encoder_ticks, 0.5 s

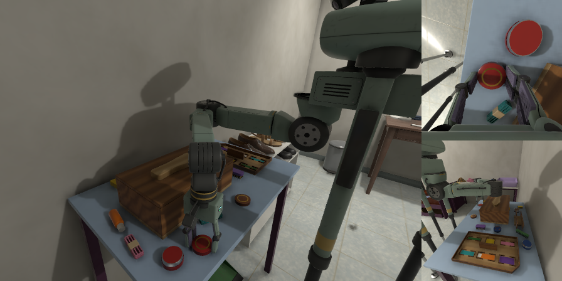R joints -5 91 -92 129 -91 88 28, 354 351 19, 0 0 -100, 96 29 0, 56. Torso joints 617. Base. Camera 100 649 456, 58 -73 -36, -77 -63 3
1987,3078,1002,3517,1014,3049,2365,56,617,0,0,2048

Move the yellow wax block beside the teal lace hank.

1988,3087,1020,3517,1033,3057,2365,72,617,0,0,2048
